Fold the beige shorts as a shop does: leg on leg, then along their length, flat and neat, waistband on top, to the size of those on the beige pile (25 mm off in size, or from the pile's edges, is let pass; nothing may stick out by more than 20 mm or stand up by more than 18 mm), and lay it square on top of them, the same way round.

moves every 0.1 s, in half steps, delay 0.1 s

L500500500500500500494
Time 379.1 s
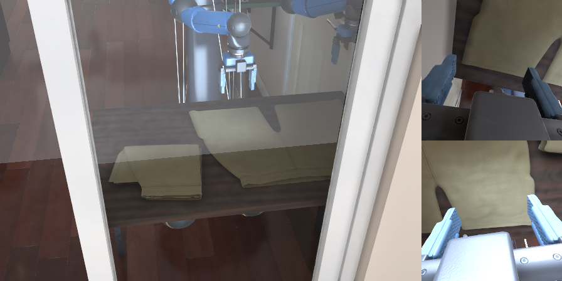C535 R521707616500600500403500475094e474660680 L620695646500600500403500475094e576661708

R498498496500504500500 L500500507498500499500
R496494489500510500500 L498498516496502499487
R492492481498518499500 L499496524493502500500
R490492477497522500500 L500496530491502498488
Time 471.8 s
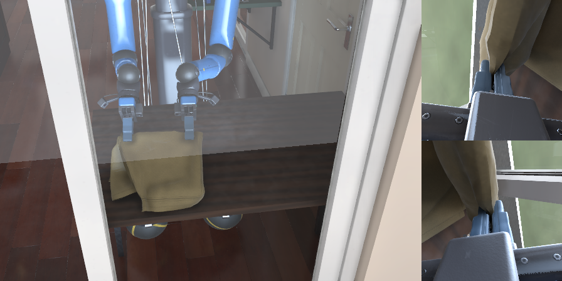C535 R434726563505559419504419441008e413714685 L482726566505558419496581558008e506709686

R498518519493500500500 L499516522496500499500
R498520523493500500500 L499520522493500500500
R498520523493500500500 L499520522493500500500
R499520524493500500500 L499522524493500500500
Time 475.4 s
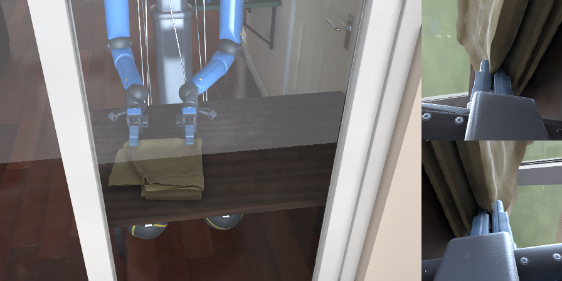C535 R432750591505537407502407463008e402711719 L481751593505537407498593537008e517714716

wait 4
L500498500
R500498500500500500510 L500496500500500500508
R498496499500500500508
R498494499500500500516 L500496500500500500516
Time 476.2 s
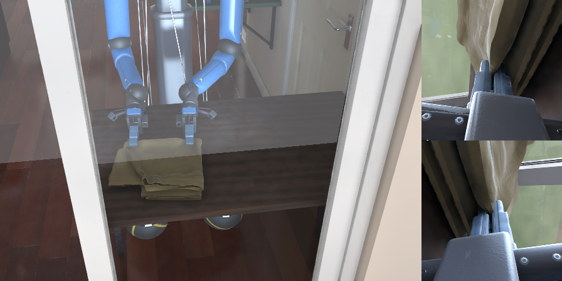C535 R432750591505538407502407463008e403711719 L481750593505537407498593537008e517714716

L501496498
R500494500500500500525 L501496498500500500510
R501494498 L498494499
R500494497498500499526 L500496497500500500509
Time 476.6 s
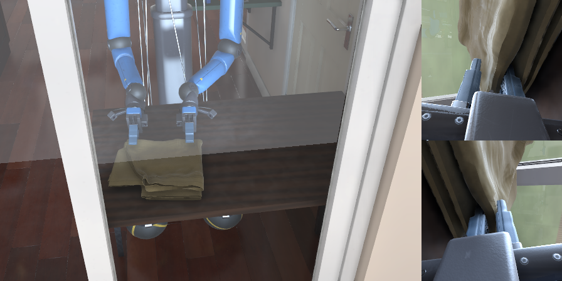C535 R432749591505538408502407462016e403711719 L481749593505537407498593537033e517714716

R500492497 L500494497
R500492497500500500508 L501492498500500500508
R501490496 L500490497
R501490496500500500505 L501490496502500501505
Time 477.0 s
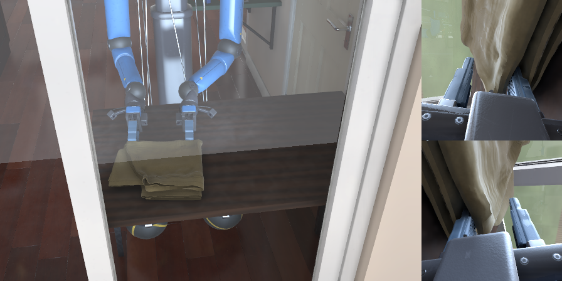C535 R432748590505537407502407463050e403711718 L481748592505537407498593537050e517714715

R500490497 L501490496
R501492498 L501492498
R500494500 L499494502
R499494504 L499496504
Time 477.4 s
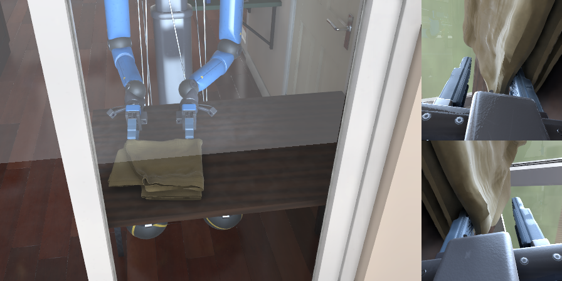C535 R432746589505537407502407463055e403711718 L481746591505538407497593538055e517714715

R499496512 L500496510
R501498516 L501496516
R498498519 L498496519
R498496523 L498498523
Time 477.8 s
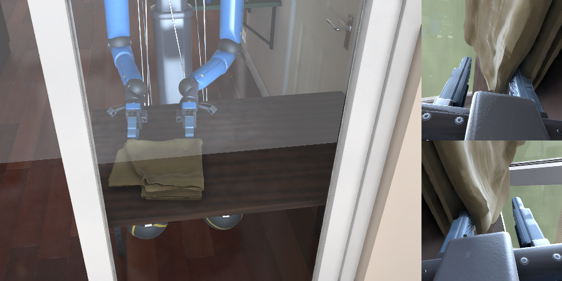C535 R432745591505537407502407463055e402711720 L481745594505538407497593538055e518714717

R498496523 L498498523
R499498522 L499498522
R499496522502500501500 L499496522
R499496522 L499494522501500498500
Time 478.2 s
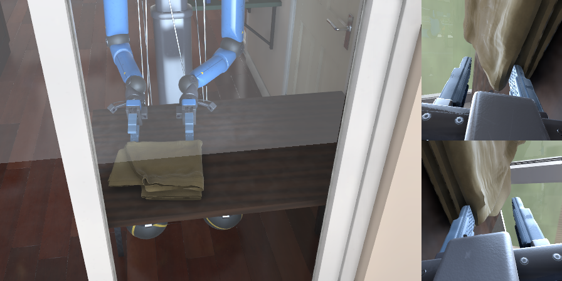C535 R432745596505537407502407463055e400709724 L480745598505538407497593538055e520714720

R499494522503500500500 L498494523503500500500
R498492523503500500500 L498494523503500500500
R498492526503500500500 L498492523503500500500
R498492523503500500500 L498490523504500501500
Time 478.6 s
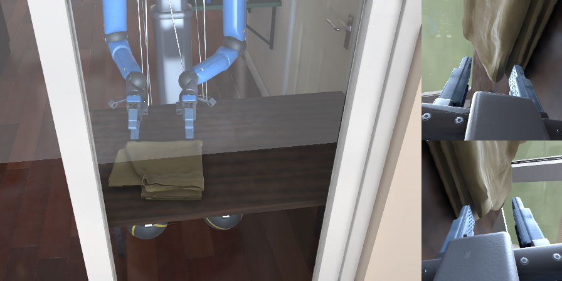C535 R431743601505539408502408461055e397707728 L480744604505539408498592539055e522714723

R499496514 L499494514
R500496503502500501500
L500500500
hold
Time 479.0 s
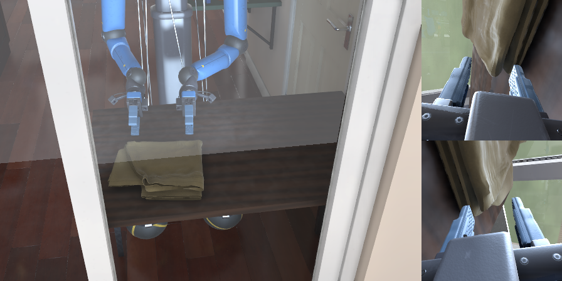C535 R431742605505541409502409459055e395706730 L480742607505541409498591541055e524714725

hold
hold
R500502500
hold
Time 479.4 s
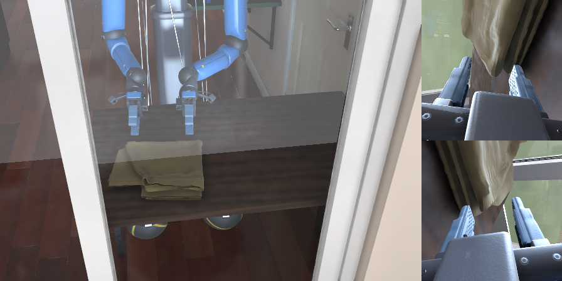C535 R431742604505541409502409459055e395706730 L480742607505541409498591541055e524714725

hold
hold
R497490500504502498496 L503490500504500501496
R496480499507500498491 L506480499508500503491
R492474497510500497500 L508474499509500504500
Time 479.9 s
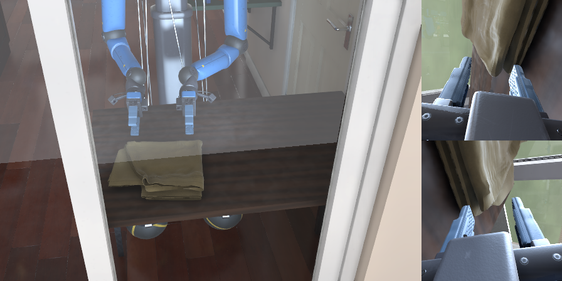C535 R431742604505542409502409458055e395706730 L480741607505542409497591542055e524714725

R490470493514500498486 L512470497512500504486
R490466490515498496500 L516466492514500505500
R490466487515498496492 L516466489515500506496
R489468484518500496500 L518468486518500506500
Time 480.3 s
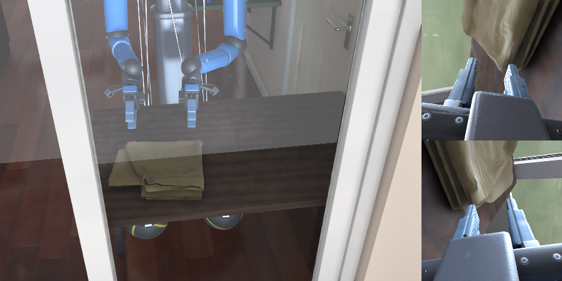C535 R429735603507550414500414450041e400707729 L483735606503550413494587550041e522714724

R488472479518500496495 L519472484518500506495
R485482476518498496500 L520480480517502508500
R485490474519498494495 L521488476517502508496
R486496469519498494500 L523498472518500506500
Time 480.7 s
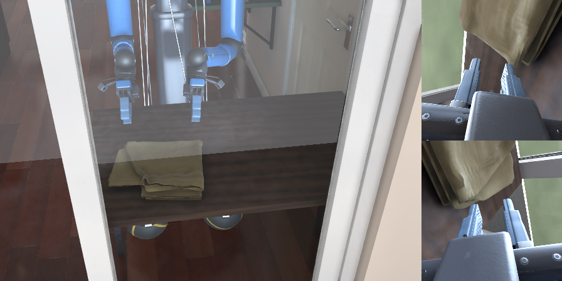C535 R426729599509561421498421438032e406710722 L487729602500561421490579561032e518714719

R485500464519498494496 L523502467518500506495
R483502457518498496500 L526504459517502508500
R485504451518498496495 L528504453518502509495
R485506444519498494500 L527504448517502508500
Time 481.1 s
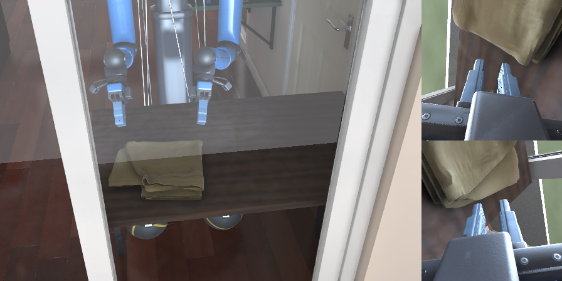C535 R423729591513571431496431428023e410714706 L492729595495571430487569571023e515714708

R486506439518498493496 L528504443517502508496
R487506438516498495500 L529506442517502508500
R488506436515498496495 L529506439514502508496
R488506436514498495500 L527506438512502507500
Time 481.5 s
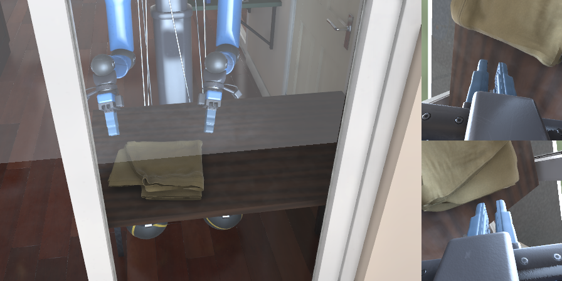C535 R419731577518579442494442419014e411714686 L498730582489579440485558580014e514711692

R489506439512498494500 L527506440511502506500
R489506442511498496500 L525506444509502504500
R491508446510498497492 L521508448509502504490
R492506454507498498500 L518506456508502506500
